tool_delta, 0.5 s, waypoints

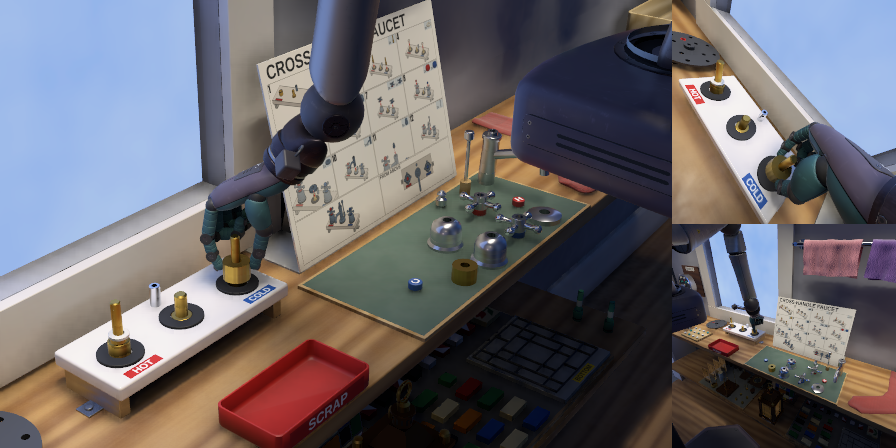R -119 647 1126, -3 100 -8, -98 -1 21, 16, tips 7 26 125, 22 68 126, 6 45 69, -10 41 62, -22 41 56. Base. Camera 734, 1 47 88, 100 -1 0

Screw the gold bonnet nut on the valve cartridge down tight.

R500500500500500500506t511495500i492506500m500500499r500500500l500500500 B500500500
